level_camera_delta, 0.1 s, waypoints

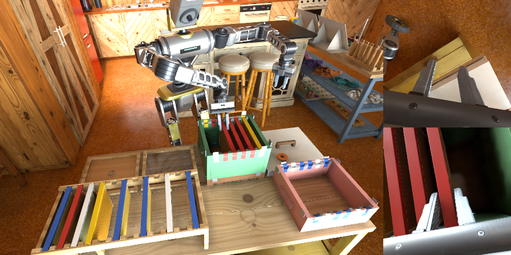R 128 634 801, 7 84 -54, -99 1 -12, 24. L 479 580 1103, 1 100 1, 78 0 -62, 36. Base. Camera 821, -2 62 79, 100 4 0

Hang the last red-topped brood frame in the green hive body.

R500480500499500501505 L500500500 B500500500
